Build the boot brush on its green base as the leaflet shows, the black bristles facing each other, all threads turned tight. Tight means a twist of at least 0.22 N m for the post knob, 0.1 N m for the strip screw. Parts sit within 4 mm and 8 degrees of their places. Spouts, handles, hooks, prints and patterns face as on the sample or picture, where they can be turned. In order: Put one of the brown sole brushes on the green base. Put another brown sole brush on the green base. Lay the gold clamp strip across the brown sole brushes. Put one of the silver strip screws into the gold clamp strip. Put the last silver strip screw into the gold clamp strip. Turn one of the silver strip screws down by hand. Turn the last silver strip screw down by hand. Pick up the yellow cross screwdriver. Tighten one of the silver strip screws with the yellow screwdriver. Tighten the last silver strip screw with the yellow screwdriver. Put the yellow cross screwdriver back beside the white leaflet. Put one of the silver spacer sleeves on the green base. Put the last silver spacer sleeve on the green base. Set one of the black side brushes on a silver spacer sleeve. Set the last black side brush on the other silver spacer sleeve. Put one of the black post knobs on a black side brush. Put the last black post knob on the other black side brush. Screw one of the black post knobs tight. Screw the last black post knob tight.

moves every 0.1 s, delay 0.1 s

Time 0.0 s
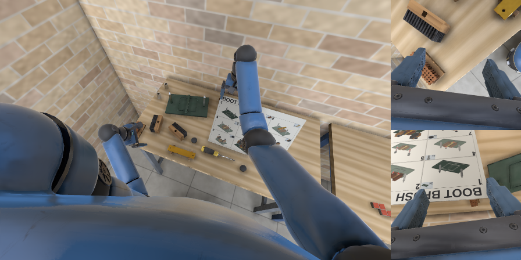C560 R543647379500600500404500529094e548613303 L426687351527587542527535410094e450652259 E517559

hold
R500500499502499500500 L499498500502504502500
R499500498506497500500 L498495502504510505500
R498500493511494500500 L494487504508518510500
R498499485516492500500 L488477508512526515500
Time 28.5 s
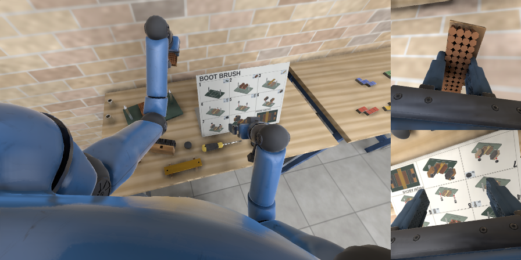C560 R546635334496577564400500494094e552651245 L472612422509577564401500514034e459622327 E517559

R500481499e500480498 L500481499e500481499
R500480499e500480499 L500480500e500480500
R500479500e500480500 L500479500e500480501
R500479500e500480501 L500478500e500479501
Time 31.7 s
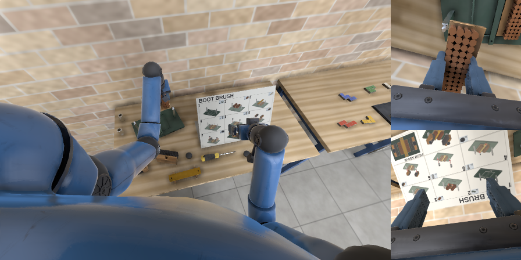C560 R546637334496577564400500494094e552651243 L453671394503598518405508470034e451638308 E517559

L487549479489491501500
L489544483491492501500
L492536488492493500500
L496526493494495500500
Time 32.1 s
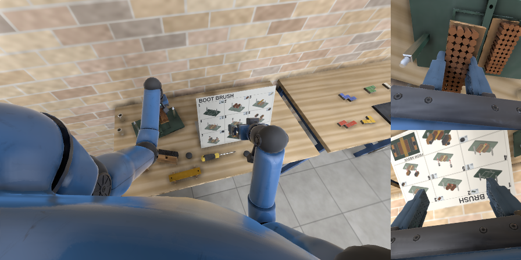C560 R546637334496577564400500494094e552651243 L449689387500600504409502458034e449640305 E517559

L498516497497497501500
L500506498
L500500499
L500499500
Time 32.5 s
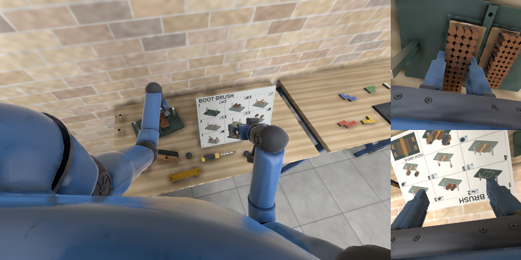C560 R546637334496577564400500494094e552651243 L448695386500600500411500454034e449640306 E517559

hold
hold
L500502501
L500505501
L500506501500500499500
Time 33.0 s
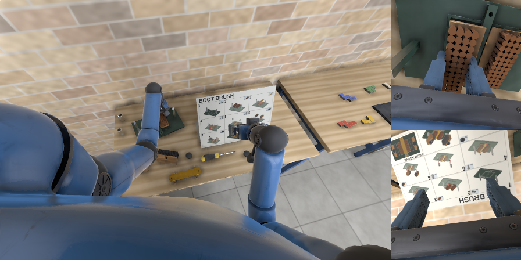C560 R546637334496577564400500494094e552651243 L448696386500600500411500454034e449639306 E517559

L500507500
L499507500
L500508499
L500508500
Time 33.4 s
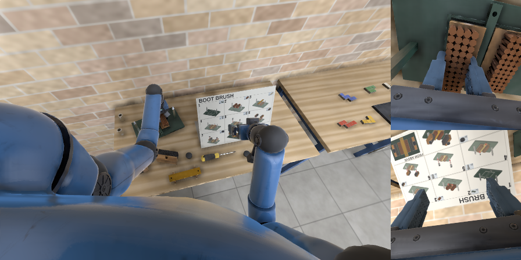C560 R546637334496577564400500494094e552651243 L448699386501600500411500454034e449639306 E517559

L500507500
hold
hold
hold
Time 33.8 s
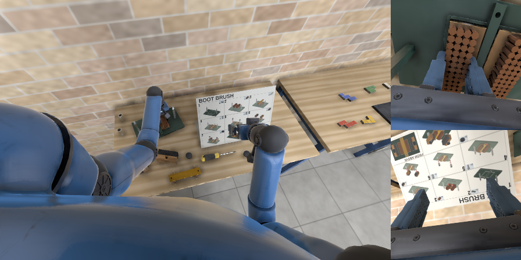C560 R546637334496577564400500494094e552651243 L448702386500600500411500454034e449639306 E517559

L500500500500500500512
hold
hold
hold
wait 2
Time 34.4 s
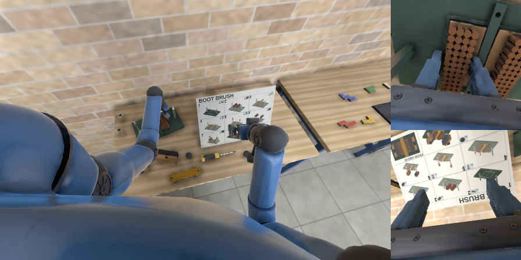C560 R546637334496577564400500494094e552651243 L448702386500600500411500454046e449639306 E517559

hold
hold
R498502498498495498460 L500490500
R496506497495490496460 L500482500
R492514494492482495460 L500479500
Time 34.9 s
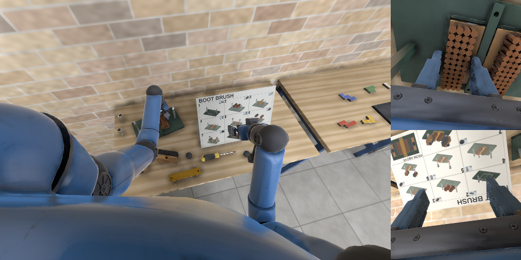C560 R545639334494579561401503486094e552651244 L448698387500600500411501454046e449639306 E517559

R487522490490475494500 L499480500501501500500
R482528487490471493500 L496480504506503501500
R479532485490468494465 L491480508512505503500
R478534484491467497500 L483478512518508504500
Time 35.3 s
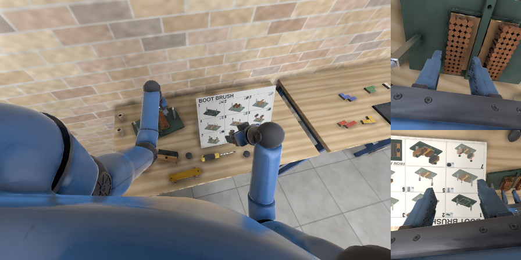C560 R539649329481587545413507450060e552651244 L447690388499600507410502457046e449640305 E517559

R478535484493466499500 L476477516522511505500
R477535484495467501500 L474477519524512507500
R477535484496467502500 L474479520524511508500
R476536484497467504500 L477483517522509508500
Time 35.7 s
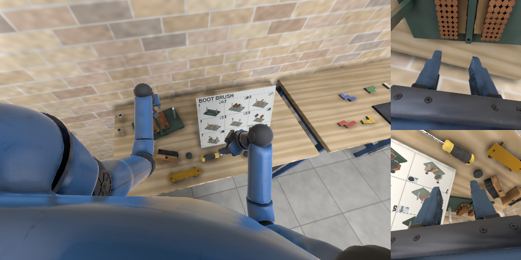C560 R529665322465591522450501414046e552651241 L436680395495591540403506474046e447645296 E517559

R476536484498468506500 L482486513519507508500
R476536485500469508500 L489491508513505506500
R476535486501470509500 L495495505508503504500
R478532487501475509500 L498498502504501502500
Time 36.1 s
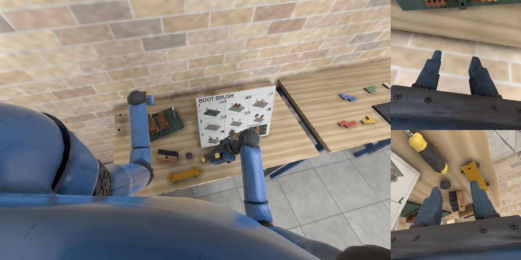C560 R516683315449586496503497400046e552651240 L429675401491577563401500485046e446648287 E517559

R481527490501480508500
R486519493501486506500
R492511496501492504500
R496505498501497502500
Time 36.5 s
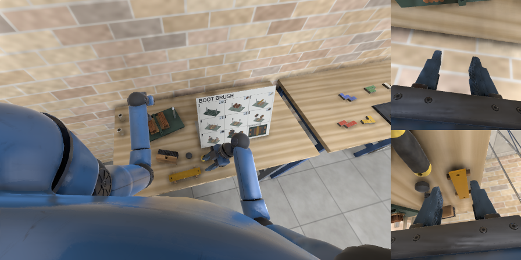C560 R510692311443581485525499403046e552651241 L429675401491577564401500485046e446648286 E517559

hold
hold
hold
R497506498
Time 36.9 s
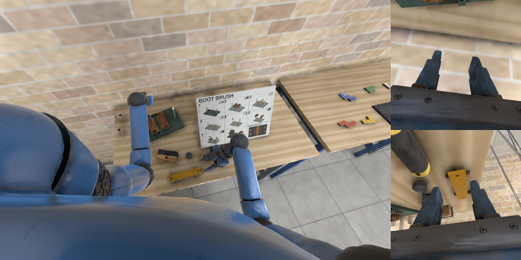C560 R510693311443581485526500403046e552651241 L429675401491577564401500485046e446648286 E517559

R492512495
R488517494
R487520494
R487519495
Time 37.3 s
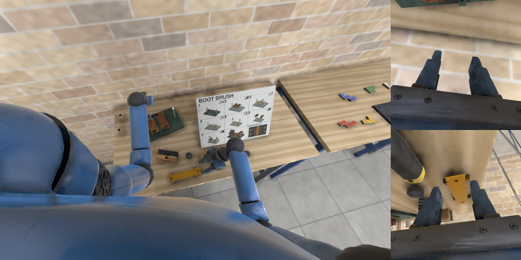C560 R506699309443581485526500403046e551652239 L429675401491577563401500485046e446648286 E517559

R489516497
R491512498
R494508499
R497504499
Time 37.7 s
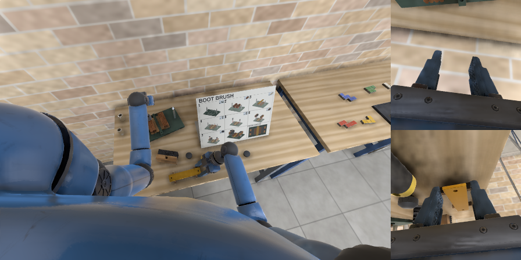C560 R501706308443581485526500403046e551652239 L429675401491577563401500485046e446648286 E517559

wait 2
R500499500500500500460
R500500500500500500460
R500500500500500500460
hold
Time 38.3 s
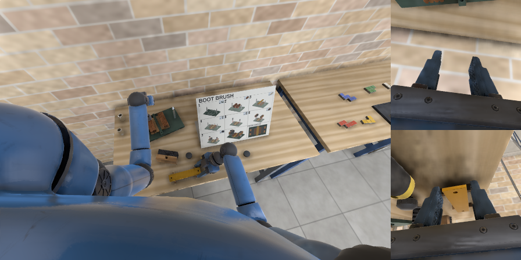C560 R501706308443581485526500403046e551652239 L429675401491577563401500485046e446648286 E517559

R500499500500500500460
hold
hold
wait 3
R500492500 L492497498500498500500
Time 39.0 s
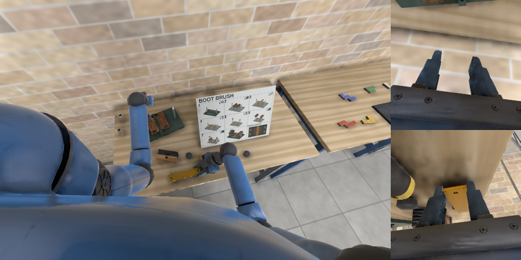C560 R501706308443581485526500403035e551652239 L429675401491577563401500485046e446648286 E517559

R500483500 L483493495500496500500
R498480501500502500500 L471487491500494500500
R496478504500506498500 L460483488500492500500
R488475514499512496500 L453480487500491500500
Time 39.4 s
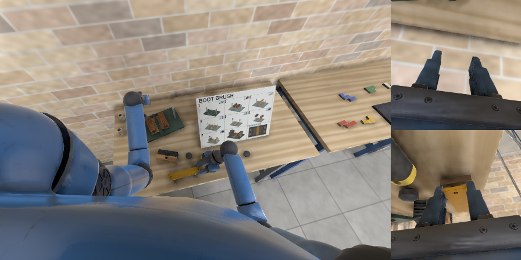C560 R500699308444582487523500403035e551652238 L419671398486577563402500478046e443648286 E517559

R478473524499518495500 L451479486500491500500
R471473532499521495500 L455481488500492500500
R467475536499523496500 L464485490500493500500
R464477539500524497500 L475489493500494500500
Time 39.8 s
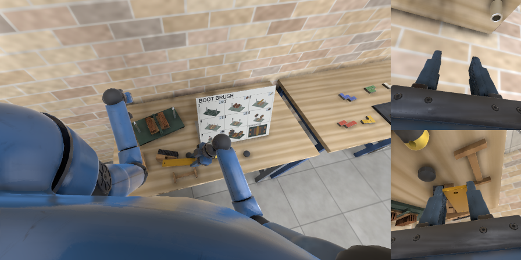C560 R490688320450587501495498400035e546650247 L399662392479577561406501466046e438647288 E517559

R464480539501523498500 L485493496500495500500
R464481539502523499500 L493497498
R464482540502524500500 L498499499
R463482540502524501500
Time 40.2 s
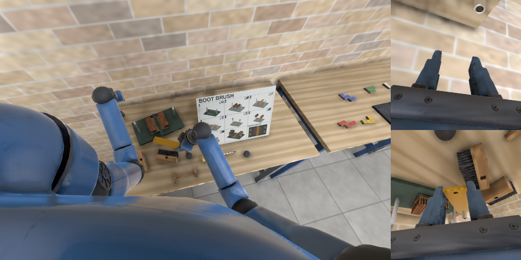C560 R476681335457589517463500407035e538647256 L394660391475577559408501461046e437647288 E517559

R463483540503524502500
R464484540504524503500
R465485539505524504500
R470487533505522505500
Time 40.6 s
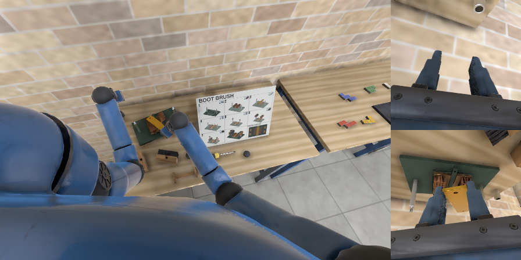C560 R457673355467587537428502431035e521635271 L393660391475577559408501461046e437647288 E517559

R476489526505519506500
R485493518504514505500
R494496509503509504500
R499498504502505502500
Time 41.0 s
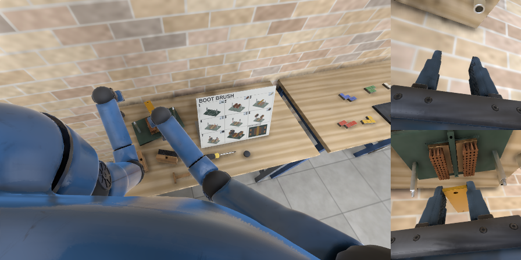C560 R448669365472582550412500452035e515630275 L393660391475577559408501461046e437647288 E517559

hold
hold
R501499499501500500500
hold
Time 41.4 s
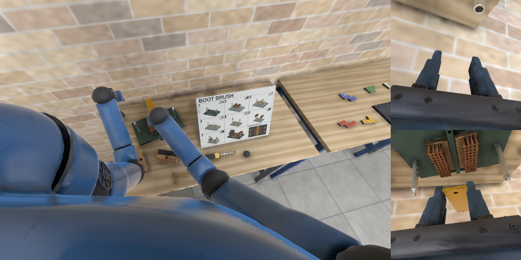C560 R448669366473581552411500454035e514630275 L393660391475577559408501461046e437647289 E517559

R500500500 L500500499
R500504500e500505500 L501504499e500505500
R500511500e501514499 L501512499e500513500
R501519500e501521499 L500520500e500519500
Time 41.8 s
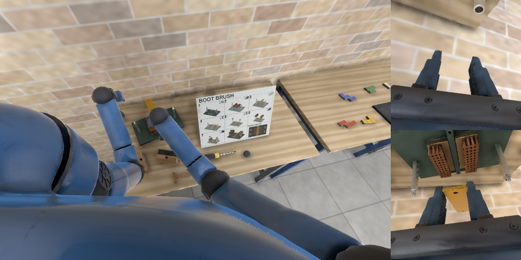C560 R448669366473581552411500454035e514631275 L394660391475577559408501461046e437648288 E517559

R500524500e501522499 L500524500e501521499
R500524500e501521499 L500524500e501521498
R500519499e501521499 L500520500e500520500
R500517499e501521499 L500518500e500520501
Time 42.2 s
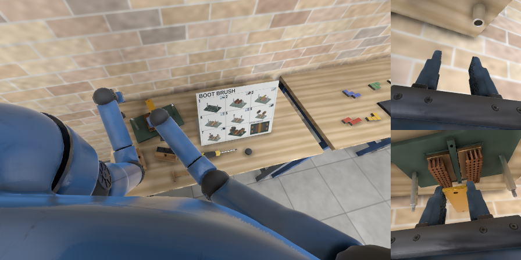C560 R448671366473581552411500454035e515631274 L394662390475577559408501461046e438648288 E517559

R500513500e500520500 L500514499e500519502
R500506500e500514500 Le499513502
L500500500
hold
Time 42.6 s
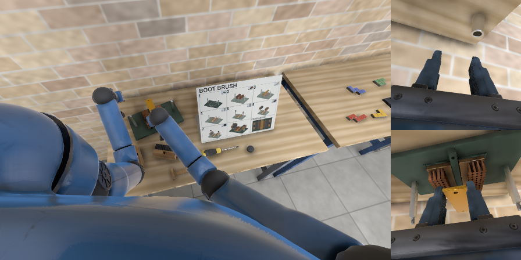C560 R448669366473581552411500454035e514629275 L393660390475577559408501461046e437647288 E517559

hold
hold
R500508499501500501500
R499516499
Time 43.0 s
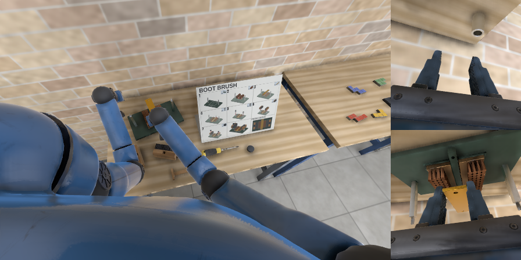C560 R448669366473581552411500454035e515630275 L393660391475577559408501461046e437647289 E517559

R499517499
R499513500502500500500
R500508500
hold
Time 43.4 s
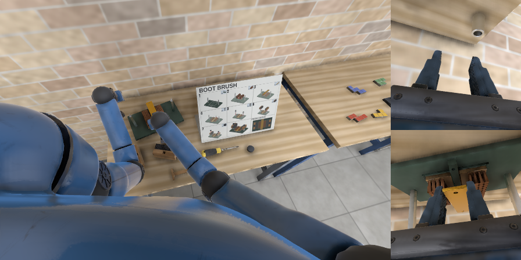C560 R447676366473581553411500454035e515630274 L393660391475577559408501461046e437647288 E517559

hold
hold
hold
R499500499
R499501499
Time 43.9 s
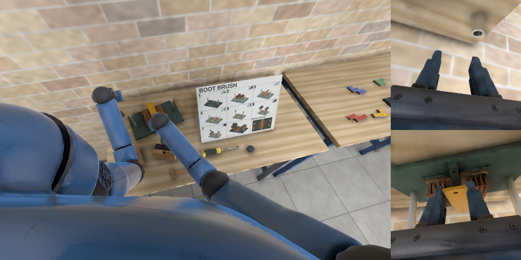C560 R447677366473581553411500454035e515630274 L393660391475577559408501461046e437647288 E517559

R500501500
hold
hold
hold
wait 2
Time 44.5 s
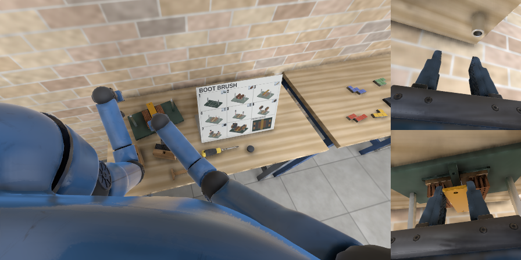C560 R447678366473581553411500454035e515630274 L393660391475577559408501461046e437647289 E517559

R500498499
hold
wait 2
R499502500500500501500
R499505500499501501500
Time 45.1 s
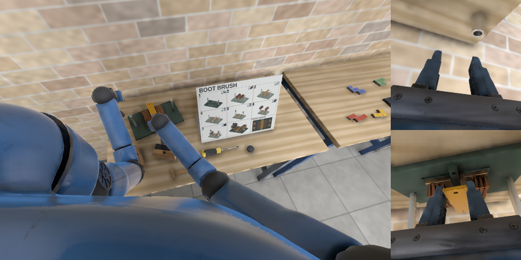C560 R447678366473581553411500454035e515630274 L393660391475577559408501461046e437647289 E517559

R500507500
R500509500501500500500
R500510500
R500510499
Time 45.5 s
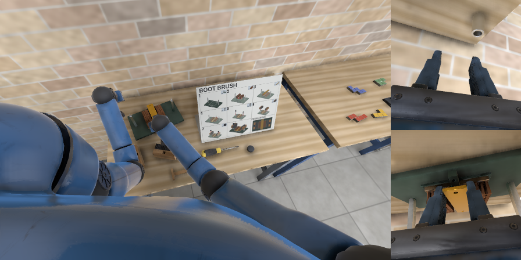C560 R447683366473581552411500455035e514629274 L393660391475577559408501461046e437647288 E517559

R500507499
R500505499
hold
hold
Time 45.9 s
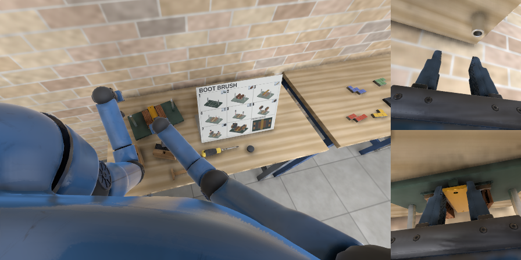C560 R447685366473581552411500455035e514629274 L393660391475577559408501461046e437647289 E517559

hold
hold
R501498500
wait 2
R501499500
R501500500
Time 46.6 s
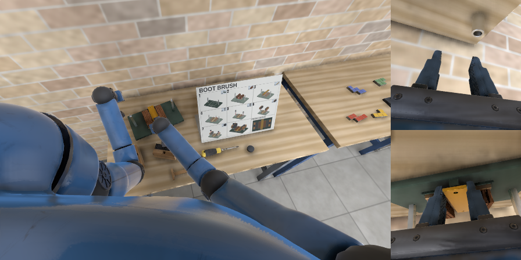C560 R447685366473581552411500455035e514629274 L393660391475577559408501461046e437647289 E517559

hold
R500499500500499500500
hold
hold
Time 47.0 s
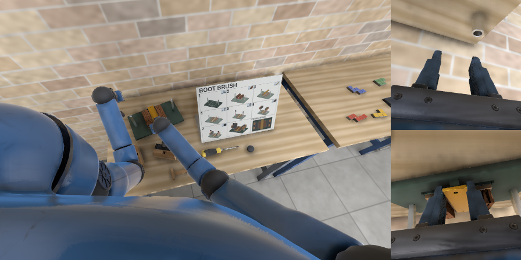C560 R447685366473581552411500454035e514629275 L393660391475577559408501461046e437647289 E517559

hold
hold
R500500500500500500513
hold
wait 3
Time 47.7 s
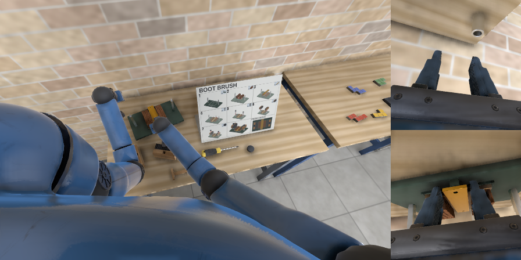C560 R447685366473581552411500454048e514629275 L393660391475577559408501461046e437647289 E517559

hold
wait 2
R500491499
R501481500 L501500500500500500484
R501478500 L507500502498504500500
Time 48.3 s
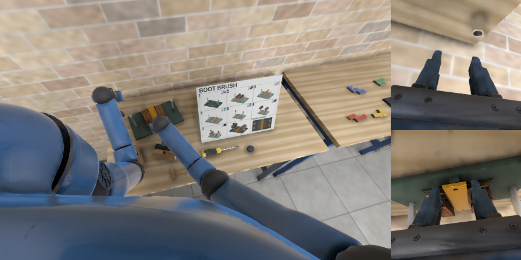C560 R447681366473581552411500454048e515630274 L394660391475577559408501461046e437647289 E517559

R502478499499501502500 L516501505497508500500
R511479494499502504500 L529502511496512500500
R524480489499502505500 L542502515495516499500
R539483483499504505500 L552502517496517498500
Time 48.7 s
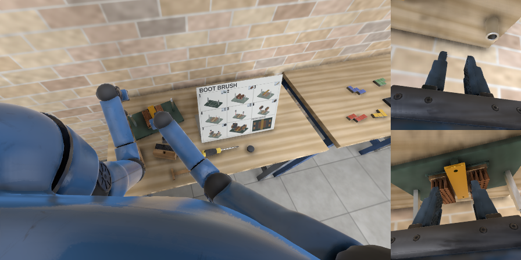C560 R453672364470580552410495456048e520634271 L406661395486580558402499478030e439645292 E517559

R551486479499506503500 L557503517496518498500
R557489478500507500500 L558503516497518499500
R558490480500508499500 L558503515498519498500
R559492483500508498500 L557504514499519498500
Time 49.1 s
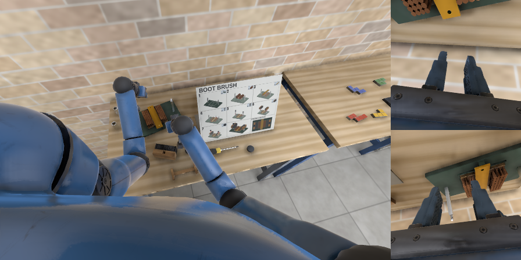C560 R473667356472580554407492464048e530643262 L428662402502583555400500502030e441644296 E517559

R560492485501508497500 L557504513499519498500
R562492488502508497500 L558505512500519497500
R562492491502508497500 L558504510502519497500
R563492495501508497500 L559504508503519497500
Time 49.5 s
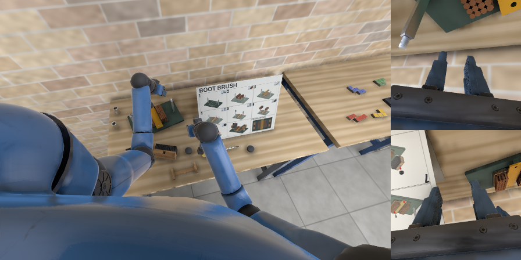C560 R500663349482579558403496475048e541649251 L454664407520583552405504531030e446642301 E517559

R563492498501508497500 L558505507503519496500
R563493502502508497500 L558506506504520496500
R561493506502508497500 L558507504506520496500
R554493508502507498500 L557509502507520495500
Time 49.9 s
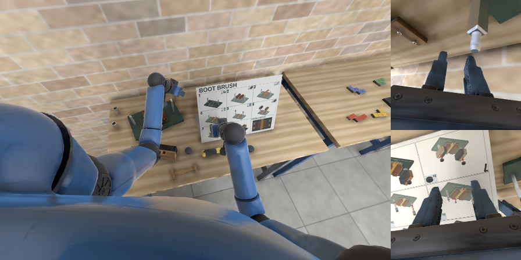C560 R530659350493578562401500488048e550651244 L484668411542578547421506561030e453640305 E517559

R545495509502506500500 L554509501508520495500
R532496508 L547510501508518496500
R519497506501503501500 L537511501508514496500
R509499503 L525509502506510497500
